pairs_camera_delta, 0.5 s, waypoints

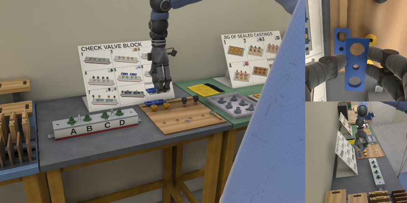R 28 -65 1202, 2 93 37, 39 34 -86, 28, tips 0 -26 176, 15 25 178, -15 25 178. Camera 520, 0 -92 -39

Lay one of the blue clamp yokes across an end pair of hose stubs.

position x=-154 y=+44 z=-102 rotation rx=-0.2 ry=-0.2 rz=+0.3 grip=-14 thumb thumb_x=+0 thumb_y=+16 thumb_z=-5 index index_x=+0 index_y=-12 index_z=-4 middle middle_x=+0 middle_y=-13 middle_z=-4
